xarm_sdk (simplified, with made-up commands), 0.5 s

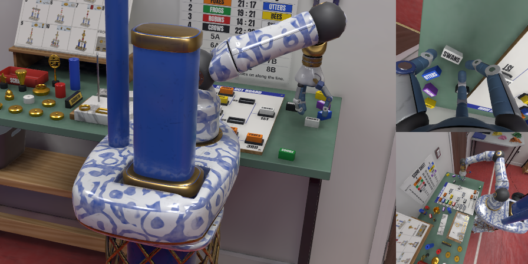R 479 -254 52, 0 0 -100, 10 100 0, 44, tips 0 -60 147, 13 8 146, -13 8 146. Base. Camera -1262 -358 764, 88 23 -43, 27 -96 4
arm.set_servo_cartesian([479.1, -254.3, 51.6, 180.0, -0.1, 174.5])
arm.set_gripper_position(265)
arm.move_thumb(0.0, -59.9, 146.6)
arm.move_index(12.8, 8.2, 146.4)
arm.move_middle(-13.1, 7.9, 146.4)
base.move(0.0, 0.0, 0.0)

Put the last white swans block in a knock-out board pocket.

arm.set_servo_cartesian([478.5, -255.4, 43.6, 180.2, 0.0, 175.3])
arm.move_thumb(0.0, -60.5, 146.8)
arm.move_index(12.0, 9.0, 146.4)
arm.move_middle(-13.1, 8.2, 146.4)
